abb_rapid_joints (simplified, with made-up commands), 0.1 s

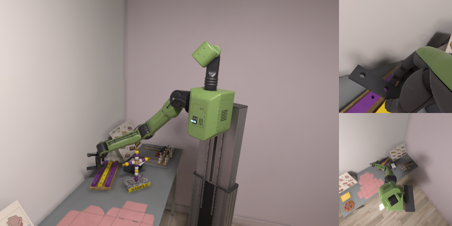R joints 7 42 60 -78 102, 346 -631 144, -1 -10 -100, -36 -93 10, 22, tips 15 29 124, 24 65 125, 6 66 125, -11 43 56. Torso joints 908. Base. Camera 915 579 895, -69 -68 -26, -71 70 6
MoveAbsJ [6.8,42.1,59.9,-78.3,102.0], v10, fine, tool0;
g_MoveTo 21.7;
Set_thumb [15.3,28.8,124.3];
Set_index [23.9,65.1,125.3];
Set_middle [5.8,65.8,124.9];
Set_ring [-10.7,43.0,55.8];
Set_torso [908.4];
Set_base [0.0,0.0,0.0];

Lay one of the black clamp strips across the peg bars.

MoveAbsJ [11.9,37.9,54.6,-84.3,111.1], v300, fine, tool0;
g_MoveTo 6.6;
Set_thumb [16.5,40.9,121.2];
Set_index [23.2,59.5,124.1];
Set_middle [5.6,61.0,123.4];
Set_ring [-10.8,43.1,55.8];
